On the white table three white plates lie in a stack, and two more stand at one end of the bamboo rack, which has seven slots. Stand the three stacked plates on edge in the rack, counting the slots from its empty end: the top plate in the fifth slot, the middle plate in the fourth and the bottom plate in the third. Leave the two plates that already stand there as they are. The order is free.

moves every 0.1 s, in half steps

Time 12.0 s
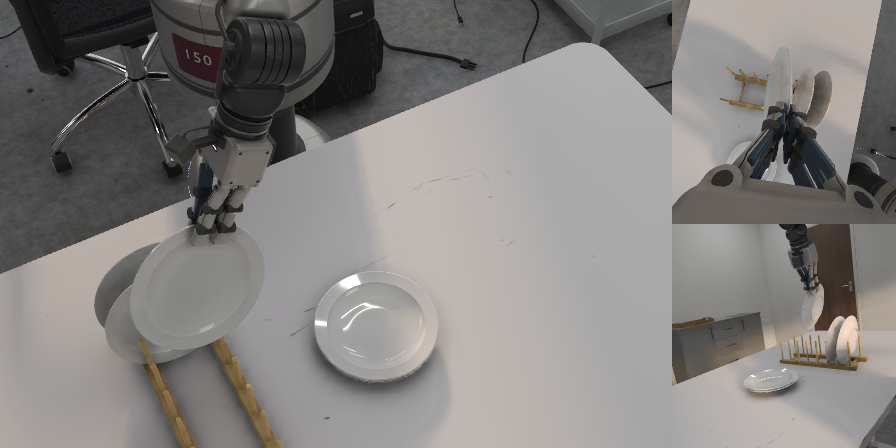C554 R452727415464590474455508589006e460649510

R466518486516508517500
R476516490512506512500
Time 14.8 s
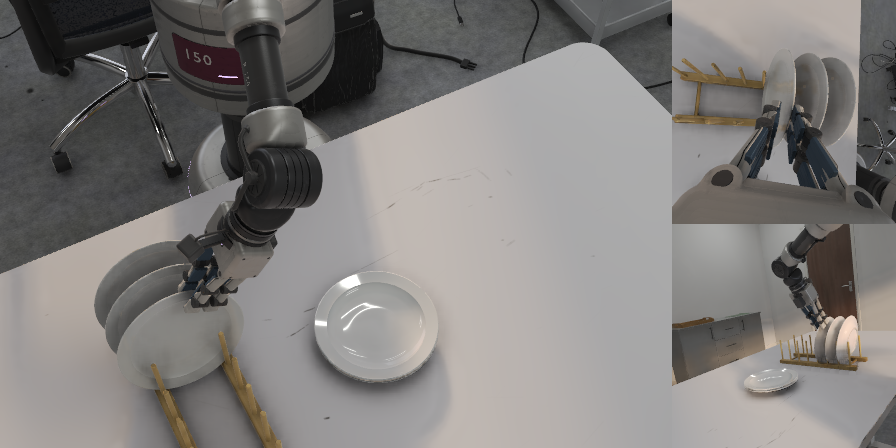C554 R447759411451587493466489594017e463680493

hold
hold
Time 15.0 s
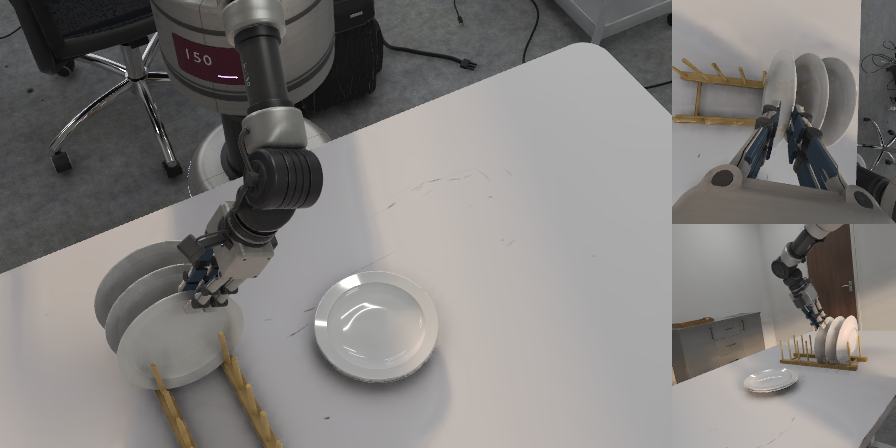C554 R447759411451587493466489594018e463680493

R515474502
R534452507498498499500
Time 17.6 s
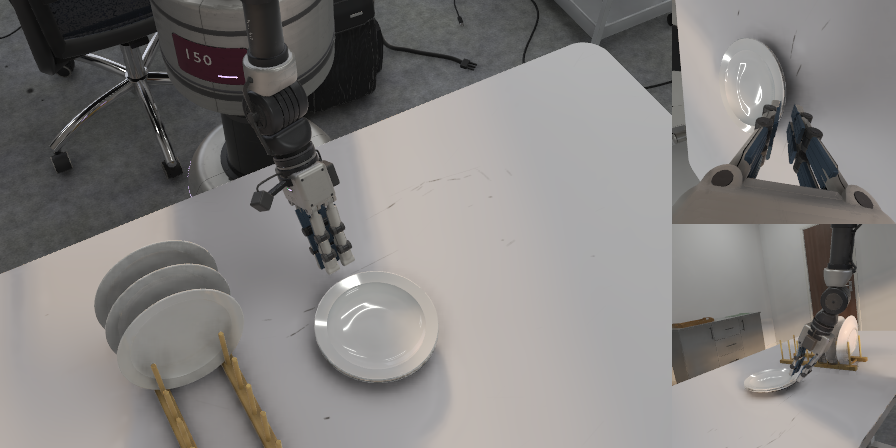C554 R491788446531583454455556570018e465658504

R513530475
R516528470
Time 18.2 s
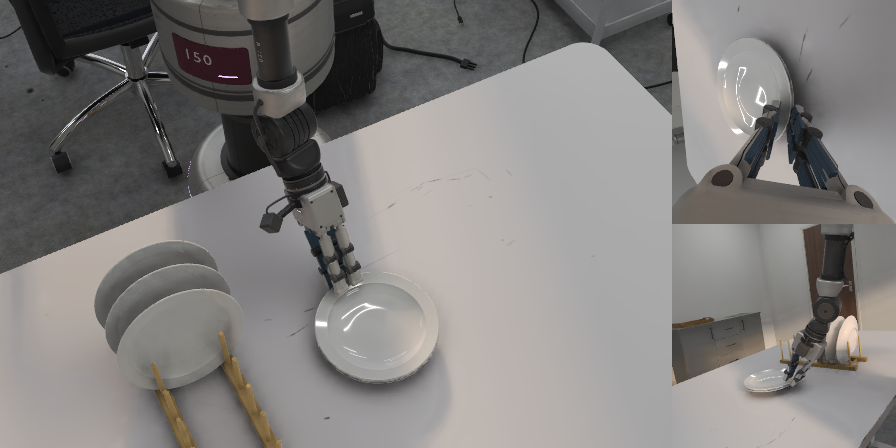C554 R495793440531583453455556570018e467664501

hold
R501502498500500500482
hold
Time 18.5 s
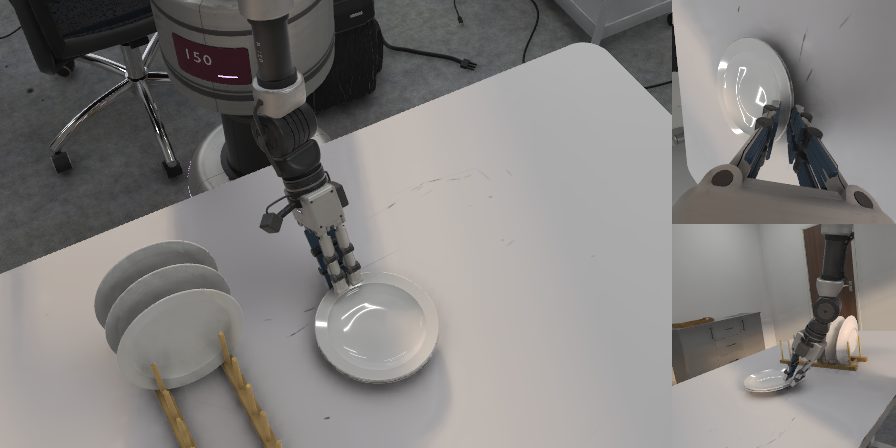C554 R495793440531583453455556570018e467664501

hold
hold
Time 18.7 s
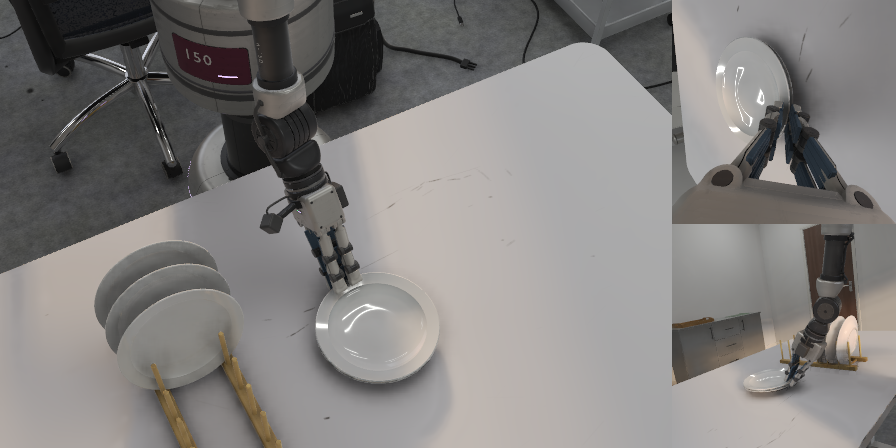C554 R495794440531583454455556570007e467665501

hold
hold
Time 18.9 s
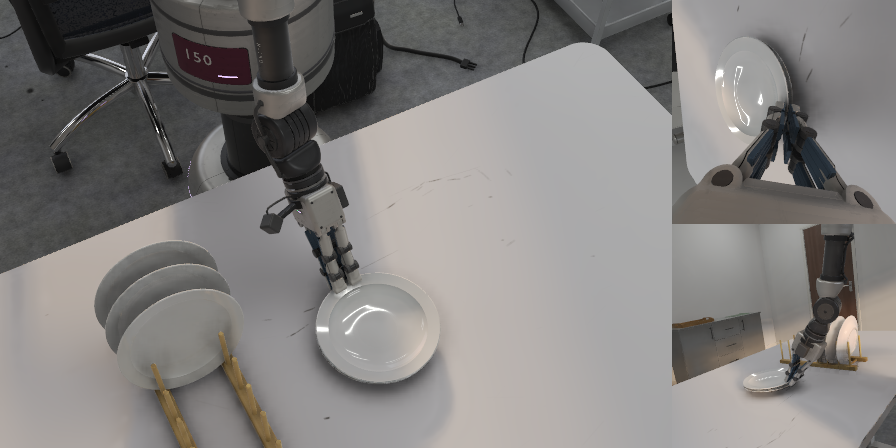C554 R495794440531583453455556570006e467665501

hold
R500500500
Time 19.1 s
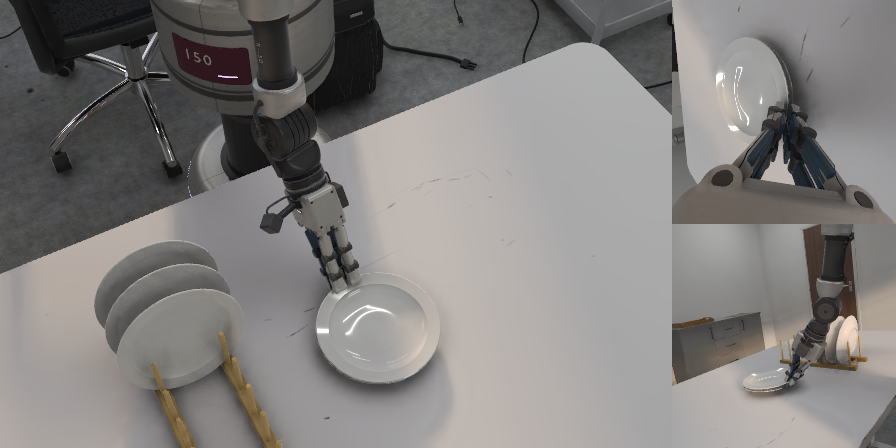C554 R495794440531583453455556569006e467665501

R499500502498500499500
R496492510488500493500
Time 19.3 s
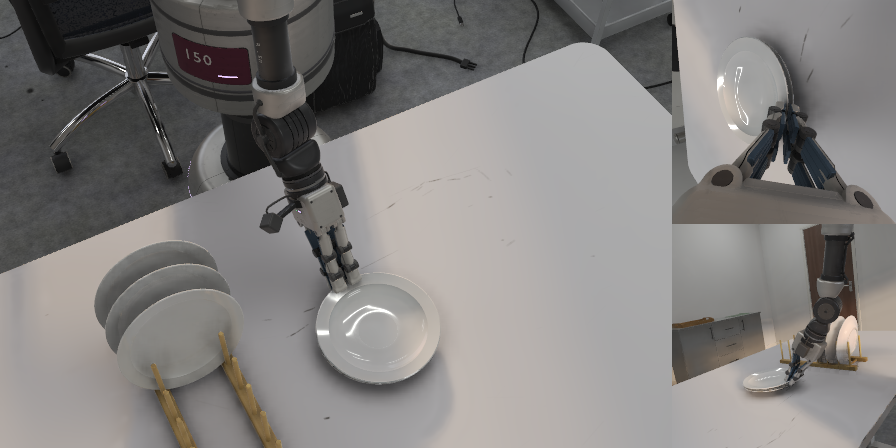C554 R495793440531582452455557569006e467665501

R488484519477500484500
R480482528469500478500
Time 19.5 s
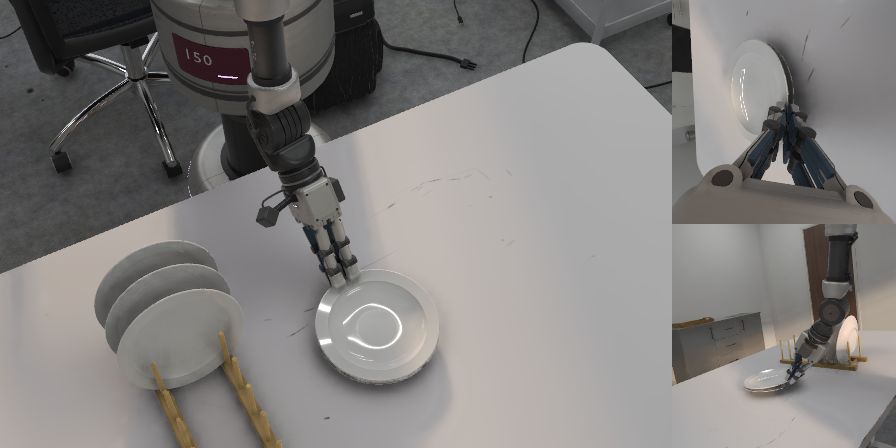C554 R494792441536576446458565564005e465664500

R478490531467500477500
R480500528466500479500
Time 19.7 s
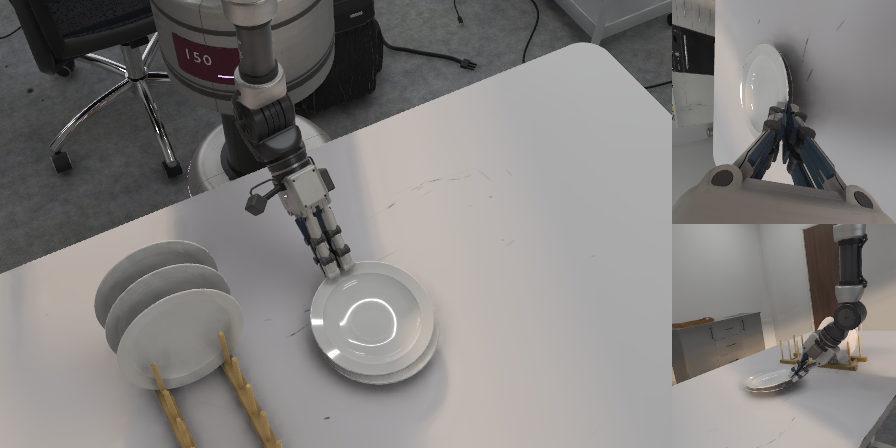C554 R492790444540569439463573558004e463667498

R485506521468500480500
R492504514481500486500
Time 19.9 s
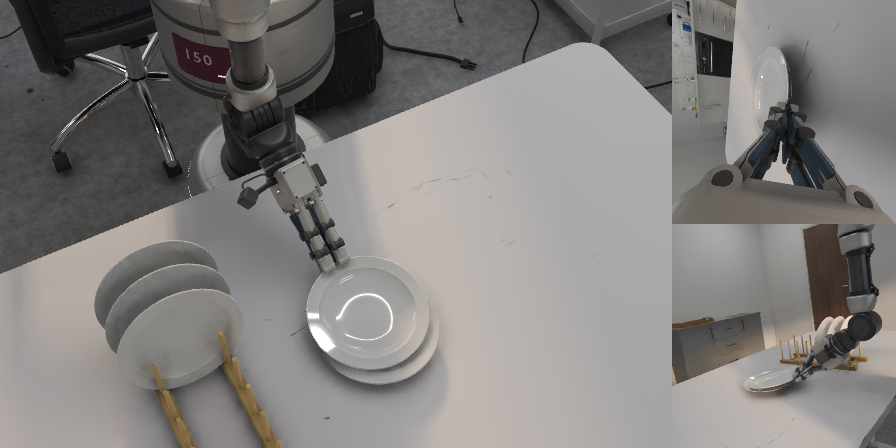C554 R490791447545555430470583546003e460673495

R497502505493500493500
hold
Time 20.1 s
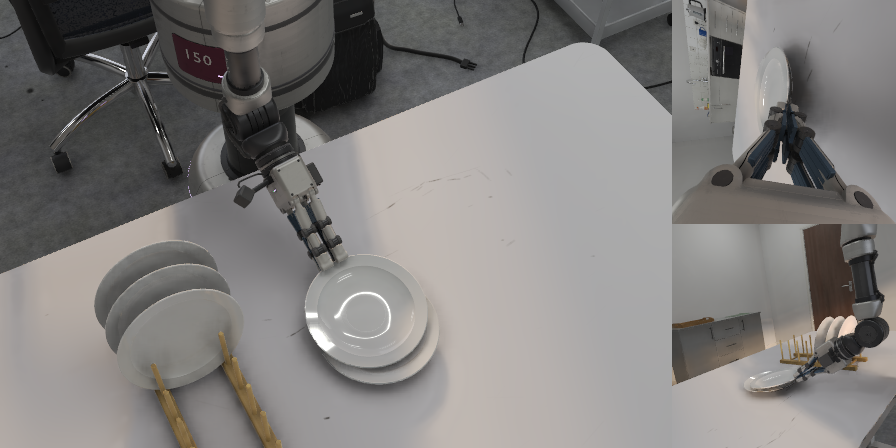C554 R490791447547551428472586543003e459676494

hold
R501502503502500501514
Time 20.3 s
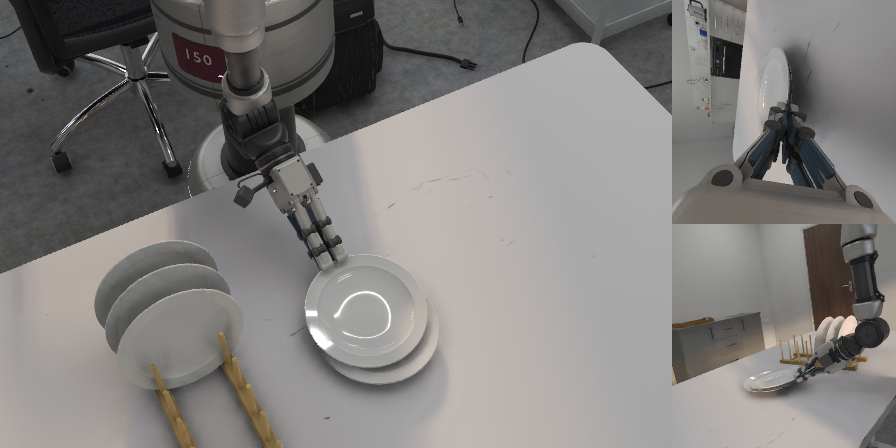C554 R490791447547551428472586542003e459676494

hold
R500502500
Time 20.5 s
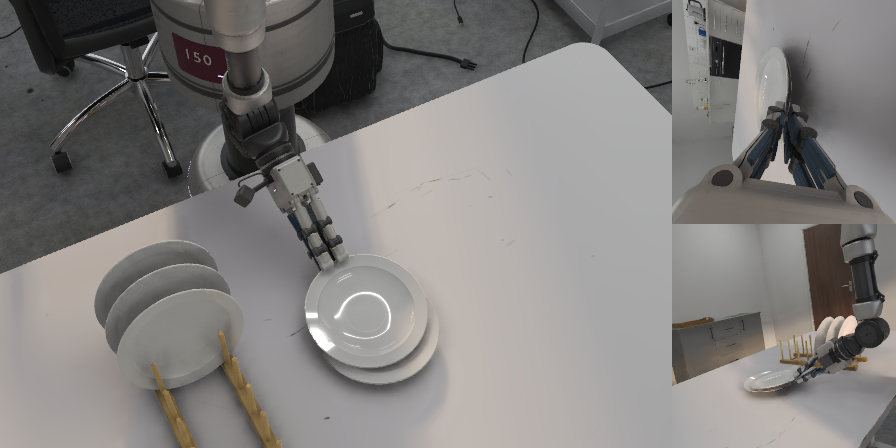C554 R490791448547551428472586543007e460676494

hold
hold
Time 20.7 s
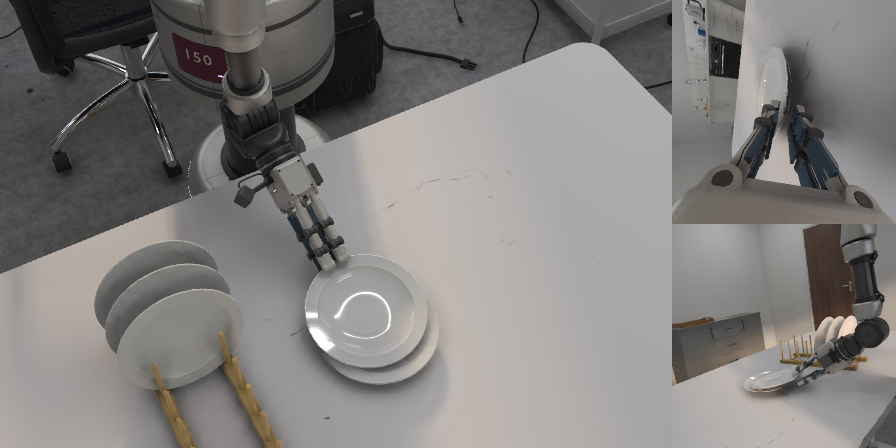C554 R490791447547552428472586543020e460676494

hold
R501500498498500499500
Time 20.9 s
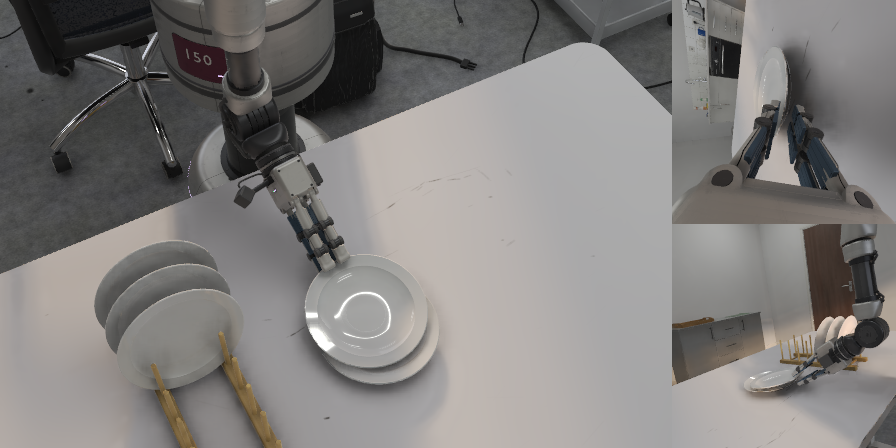C554 R490791447547551428472586543020e460676494

R505502491493500496500
R511506486486500492500
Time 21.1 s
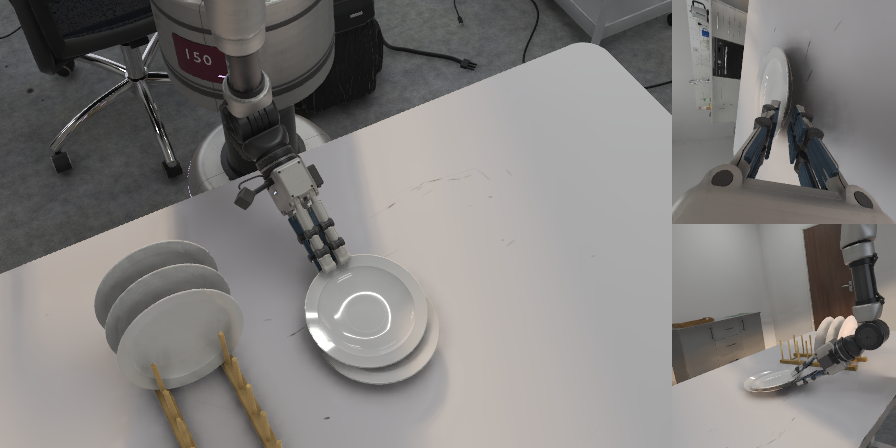C554 R490791446548548427473588540020e460677494

R512508484486500489500
R509508489489500491500
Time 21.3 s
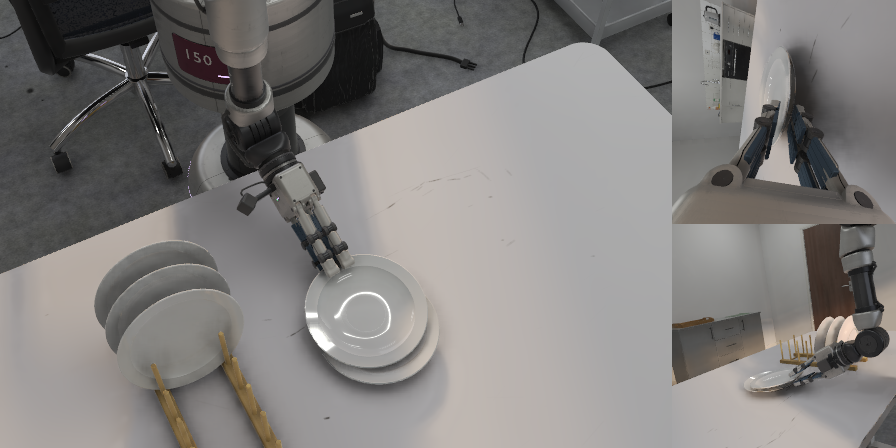C554 R492792445550543424477590536020e460682492

R504502493493500496500
hold
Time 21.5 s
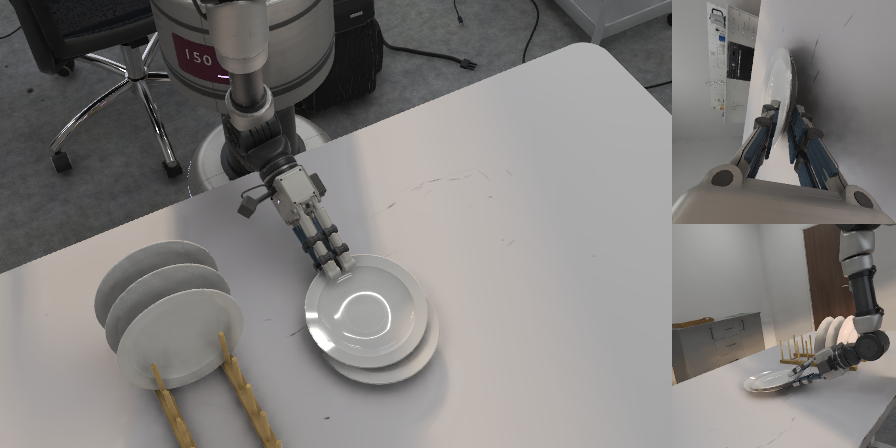C554 R492793444550541424478591534020e460684492

hold
hold
R500500500500500500480
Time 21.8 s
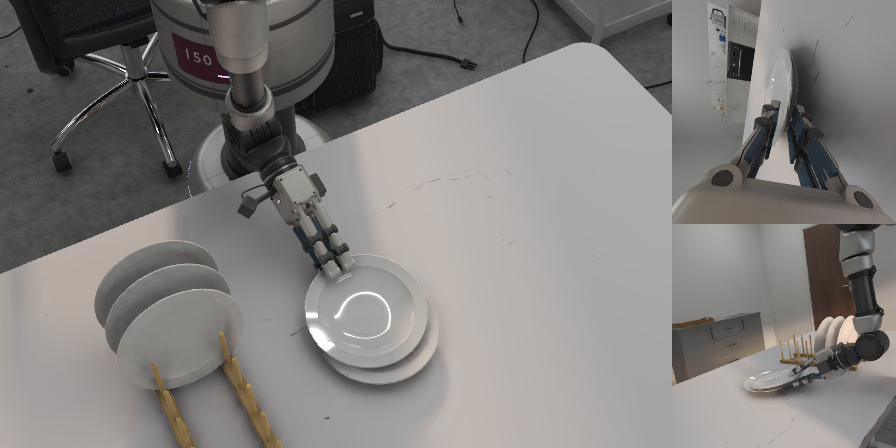C554 R492792444550541423478591534020e460684492

hold
hold
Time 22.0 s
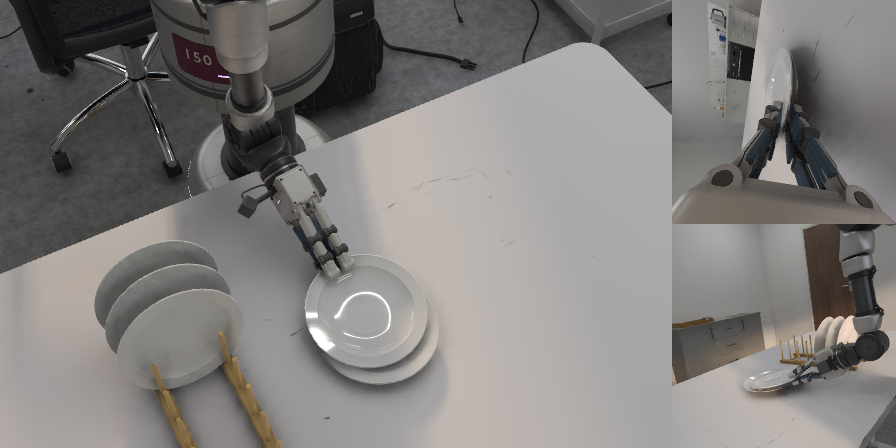C554 R492792444550541423478591534009e460684492

hold
hold
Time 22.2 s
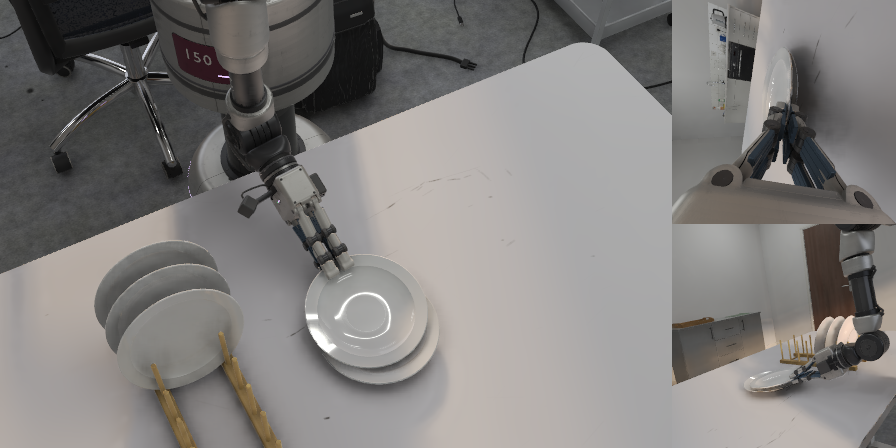C554 R492792444550540423478592534004e460684491

hold
hold
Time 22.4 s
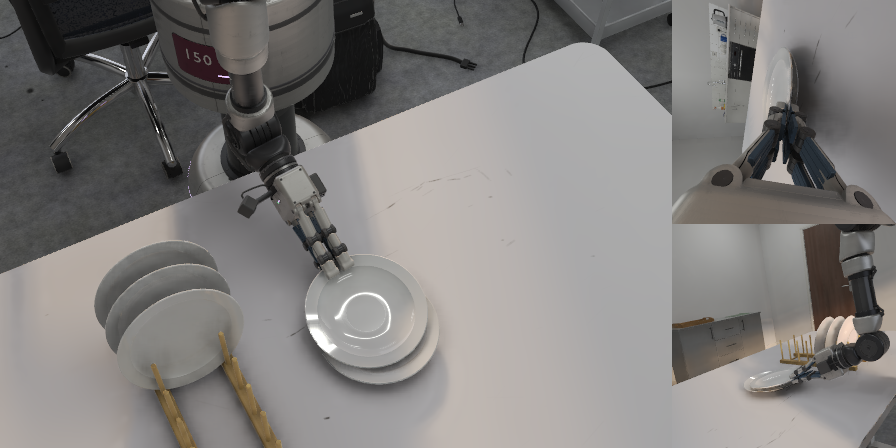C554 R492792444550540423478592533004e460684491

hold
R497486501
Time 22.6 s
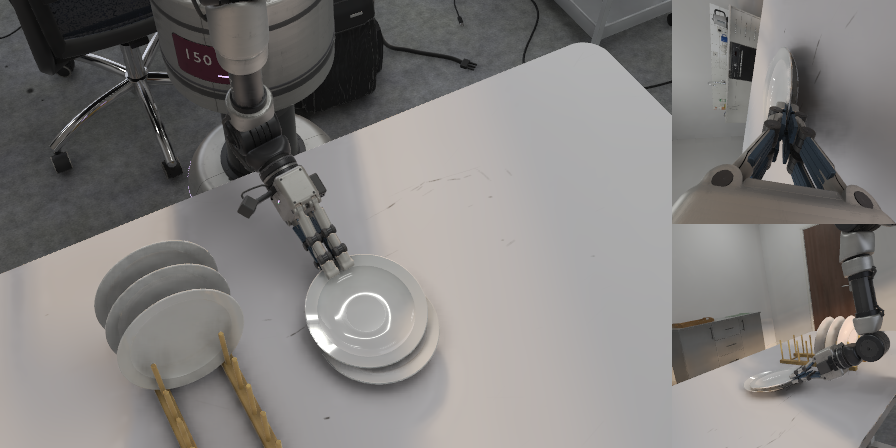C554 R492792444550540423478592533004e460685491

R494458501503500502500
R489428491506502506500
